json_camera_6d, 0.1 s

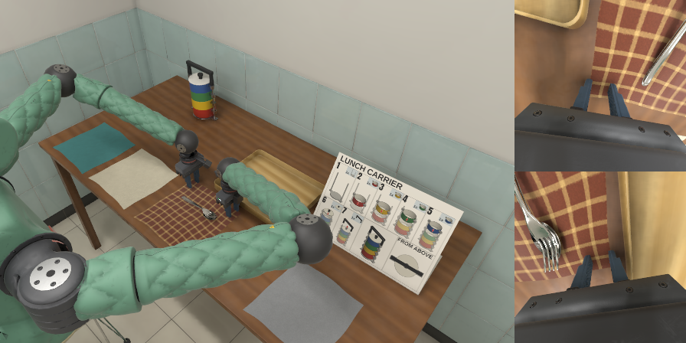R -93 148 1521, 0 73 68, 66 -51 55, 30. L -259 43 1635, 0 73 68, -66 51 -55, 30. Base. Camera 1931, -1 -74 -68
{"right": {"position": [-0.093, 0.148, 1.521], "rotation": [-0.753, -0.446, 0.484, 0.658, -0.515, 0.550], "gripper": 0.030}, "left": {"position": [-0.259, 0.043, 1.635], "rotation": [0.753, 0.445, -0.486, -0.658, 0.514, -0.550], "gripper": 0.030}, "base": [0.000, 0.000, 0.000]}

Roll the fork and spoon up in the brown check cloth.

{"right": {"position": [-0.092, 0.150, 1.523], "rotation": [-0.753, -0.446, 0.484, 0.658, -0.515, 0.550], "gripper": 0.030}, "left": {"position": [-0.259, 0.045, 1.638], "rotation": [0.753, 0.445, -0.486, -0.659, 0.514, -0.550], "gripper": 0.030}, "base": [0.000, 0.000, 0.000]}
